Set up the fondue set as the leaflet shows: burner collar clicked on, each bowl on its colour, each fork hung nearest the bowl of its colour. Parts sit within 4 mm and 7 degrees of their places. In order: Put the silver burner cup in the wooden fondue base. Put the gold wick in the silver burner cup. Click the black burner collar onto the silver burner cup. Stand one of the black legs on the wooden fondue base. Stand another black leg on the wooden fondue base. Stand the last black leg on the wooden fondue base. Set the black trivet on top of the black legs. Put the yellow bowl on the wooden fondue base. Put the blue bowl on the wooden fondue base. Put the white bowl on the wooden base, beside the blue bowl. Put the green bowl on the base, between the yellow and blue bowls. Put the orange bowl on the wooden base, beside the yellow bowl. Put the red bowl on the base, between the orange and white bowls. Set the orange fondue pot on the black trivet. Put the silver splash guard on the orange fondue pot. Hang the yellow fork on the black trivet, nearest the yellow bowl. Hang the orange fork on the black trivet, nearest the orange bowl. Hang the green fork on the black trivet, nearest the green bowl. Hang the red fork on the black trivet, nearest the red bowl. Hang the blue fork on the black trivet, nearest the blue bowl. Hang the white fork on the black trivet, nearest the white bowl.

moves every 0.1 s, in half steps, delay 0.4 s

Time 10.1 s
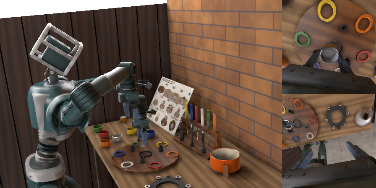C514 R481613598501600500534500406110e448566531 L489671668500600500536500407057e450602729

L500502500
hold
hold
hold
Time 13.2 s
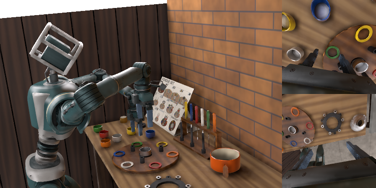C514 R494613592500600500534500406110e451567531 L479671712500600500555500416068e425599762

L475496606502484502500e436490527
L473496607502484502500
L473496607500486500500
L473498609500486500500
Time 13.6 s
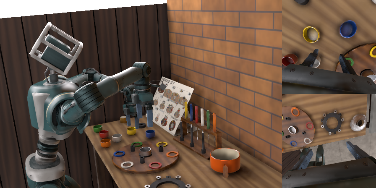C514 R494613592500600500534500406110e451567531 L473670735500600499564499423068e409598771

L473498607502484500500
L473496607502484500500
L473496607500486502500
L473496607500484502500
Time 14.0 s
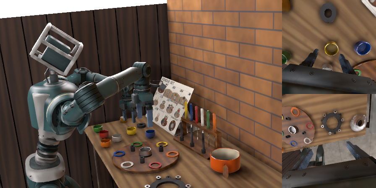C514 R494613592500600500534500406110e451567531 L467670758500600499572499431068e396599775

L475496606502484500500e482496502
L473496609502486500500
L474498604502486500500
L477508589500486500500
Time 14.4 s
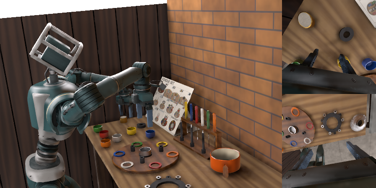C514 R494613592500600500534500406110e451567531 L461669784500600499581500441068e388600777

L485516569500490500500
L492524537
L497526513502498500500
L500518500
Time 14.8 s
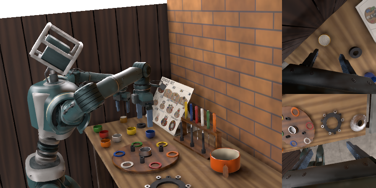C514 R494613592500600500534500406110e451567531 L456669803500600499586500449068e387600777

L500508500
hold
hold
hold
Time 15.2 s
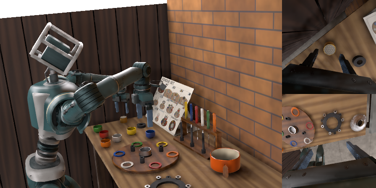C514 R494613592500600500534500406110e451567531 L455674808500600499587500451068e389602777

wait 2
L502512498
L503526497
L502536498
L502536500
L502526498
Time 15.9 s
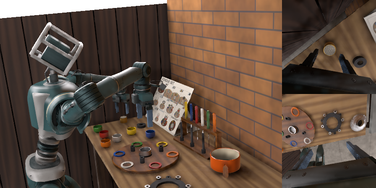C514 R494613592500600500534500406110e451567531 L455674808500600500587500451068e389602777

L502514498502500500460
L500508500502500502460
L498504500500500500460
L500502500500500500460
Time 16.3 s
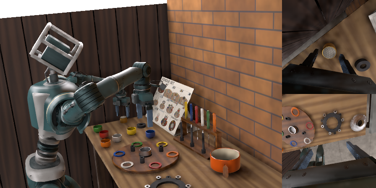C514 R494613592500600500534500406110e451567531 L455681808500600500587500451068e391605776

L500500500500500500460
L500500500500500500490
L500500500500500500490
L500500500500500500490
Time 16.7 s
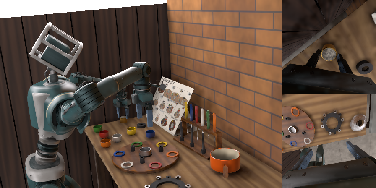C514 R494613592500600500534500406110e451567531 L455683808500600500587500451049e391605776

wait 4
L502478500
L502456491500502500500
L510452461500506500500
L517462431500510500500e486478503
L524470408500512500500
